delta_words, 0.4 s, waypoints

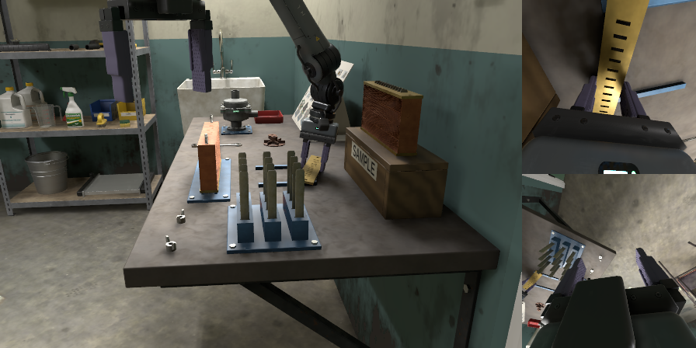R -114 59 495, 0 100 0, -73 0 -68, 94. L 139 354 1096, -15 99 -1, -95 -15 26, 43. Base. Camera 374, -1 33 95, 100 2 0

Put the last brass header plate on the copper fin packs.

R right 0 L left 7 up 24 tipaway 0 close 10 B500500500
